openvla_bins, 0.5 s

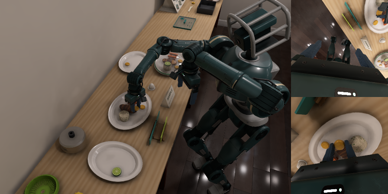R -54 60 1345, 1 72 69, -69 50 -52, 33. L 179 -18 1065, 0 72 69, -33 -65 68, 110. Base. Camera 1039, 0 -72 -69

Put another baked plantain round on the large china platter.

130 147 131 129 125 127 74 128 128 128 128 128 128 255 128 128 128
